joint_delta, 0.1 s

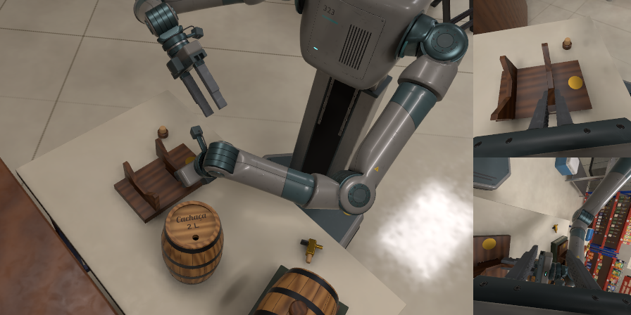R joints 39 59 -27 130 -77 66 -116, 483 -162 252, 14 81 -57, 8 56 82, 68. L joints 56 4 -58 81 -109 81 -39, 594 -179 61, -11 -56 -82, -98 19 0, 13. Torso joints 751. Base. Camera 1166 328 1101, -54 -32 -78, -59 80 8

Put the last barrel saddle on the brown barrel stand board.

R500500500500501500500500 L492499505499491499498487
